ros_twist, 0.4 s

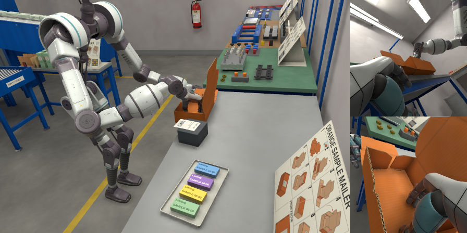R 687 -55 823, 0 0 -100, 70 71 0, 55, tips 21 20 154, 29 95 155, 6 96 154. L 604 242 714, 31 -85 -42, -15 39 -91, 53, tips 21 -21 153, 30 -95 154, 6 -94 155. Base. Camera 1089 -1250 1565, -34 79 -51, 93 34 -10

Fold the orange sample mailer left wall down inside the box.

right_twist: {linear: {x: 0.000, y: 0.000, z: 0.000}, angular: {x: 0.00, y: 0.00, z: 0.00}}
right_gripper: {position: 0.059}
right_thumb: {thumb_x: 0.001, thumb_y: -0.003, thumb_z: 0.000}
right_index: {index_x: 0.000, index_y: 0.000, index_z: 0.000}
right_middle: {middle_x: 0.000, middle_y: 0.000, middle_z: 0.000}
left_twist: {linear: {x: 0.000, y: 0.011, z: 0.174}, angular: {x: 0.20, y: 0.07, z: 0.00}}
left_gripper: {position: 0.052}
left_thumb: {thumb_x: 0.000, thumb_y: 0.000, thumb_z: 0.000}
left_index: {index_x: 0.000, index_y: 0.000, index_z: 0.000}
left_middle: {middle_x: 0.000, middle_y: 0.000, middle_z: 0.000}
cmd_vel: {linear: {x: 0.000, y: 0.000}, angular: {z: 0.000}}
